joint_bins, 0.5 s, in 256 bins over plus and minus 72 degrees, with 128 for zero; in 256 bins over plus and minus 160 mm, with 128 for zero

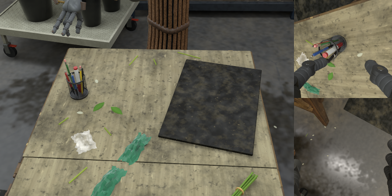R joints 43 10 76 28 -108 22, 692 -248 1115, 19 31 -93, 95 -31 9, 126, tips 0 -75 145, 23 74 147, 0 74 147, -23 74 147. L joints 39 1 86 -8 -104 23, 699 277 1126, 35 15 -92, -82 -42 -38, 57, tips 0 43 145, 23 -102 130, 0 -32 146, -23 -102 130. Torso joints 915. Camera 1283 1516 1927, -46 -58 -67, -76 64 -4

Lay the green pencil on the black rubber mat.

128 128 128 128 128 128 255 128 128 128 128 128 128 128 128 128 128 128 128 123 128 135 125 134 102 118 128 128 128 128 127 127 128 122 129 128 127 127 128
